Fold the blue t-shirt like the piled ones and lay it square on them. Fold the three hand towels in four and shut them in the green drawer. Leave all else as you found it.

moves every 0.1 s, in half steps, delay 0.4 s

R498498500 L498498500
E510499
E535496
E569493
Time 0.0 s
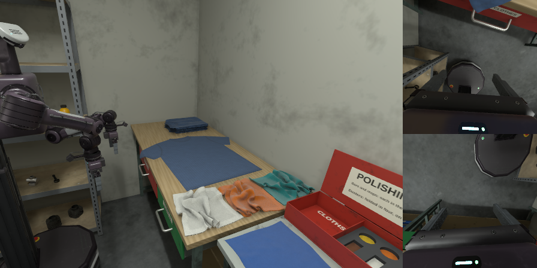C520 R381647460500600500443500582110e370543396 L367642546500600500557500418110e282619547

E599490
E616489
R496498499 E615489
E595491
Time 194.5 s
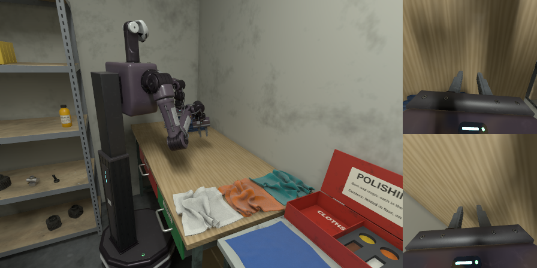C520 R511626573519595524402518507032e474603488 L465623622500600500404500472033e406526654

B474441463
B476444465
B478448467
B480452470
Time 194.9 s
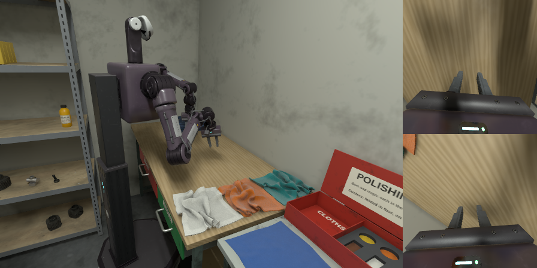C520 R525626530522595521403518519032e478603451 L486622585499600500401499484033e430526624

B482457473
B485463477
B487470481
B490476485
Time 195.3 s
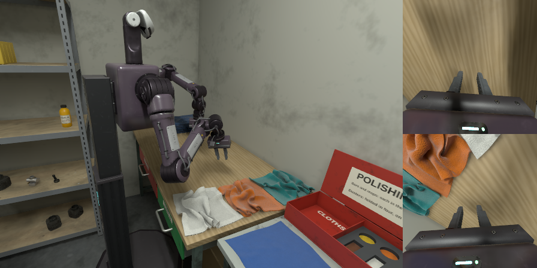C520 R533626491524595519406518529032e478603418 L500622549499600500400499495033e449526595

B493483490
B497491495
hold
hold
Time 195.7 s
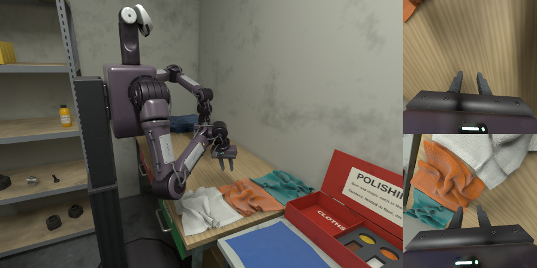C520 R536626464525595517408518536032e475603395 L507622525499600500400499502033e459526574

hold
hold
hold
hold
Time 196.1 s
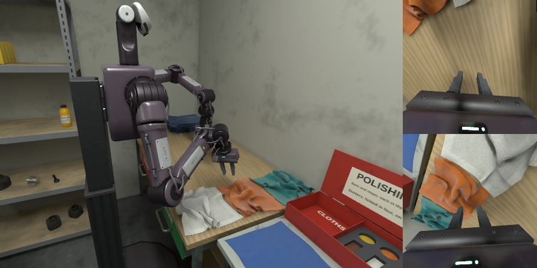C520 R537626457526595517409518538032e475603389 L509622518499600500400499504033e462526568

R498498499
hold
hold
hold
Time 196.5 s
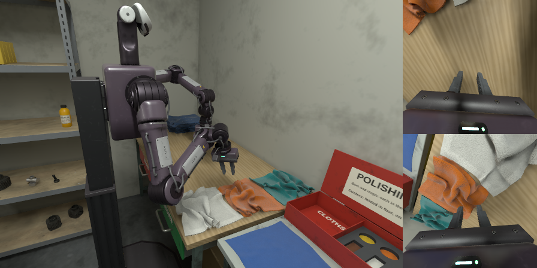C520 R536626457526595516409518538032e474603389 L509623519499600500400499504033e462526568

R498498499
R503496499499498497500
R512490503495498491500
R525484507493496486500
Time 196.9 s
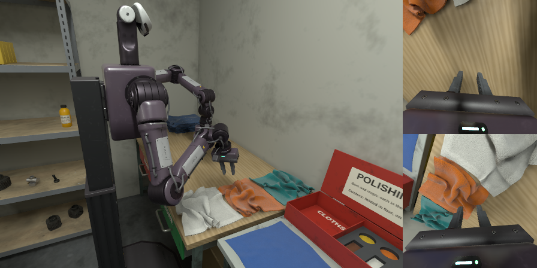C520 R536626457526595516409518538032e475603389 L509622518499600500400499504033e462526568

R538478509491492481500e523494502
R546470515489490475500e526492501
R552460522488488468500e537488497
R556452530489484462500e543482493
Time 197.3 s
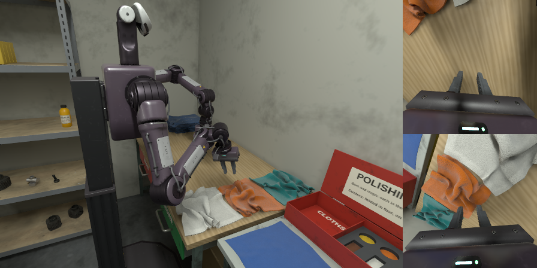C520 R539625458530594515410523536032e476602389 L509622518499600500400499504033e462526568

R561444539489482457500e547478493
R561438550490478456500e550474492
R553436562492472455500e550470492
R542438570495466454500e549466490
